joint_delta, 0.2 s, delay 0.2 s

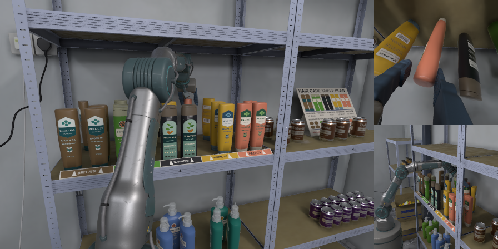R joints 27 23 62 6 52 -8, 700 -313 1210, 64 -23 -73, 34 94 0, 53. Torso joints 43. Base. Camera -298 -29 1333, 93 -28 -22, -29 -96 1

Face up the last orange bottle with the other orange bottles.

R500501498500501501460 B500500500
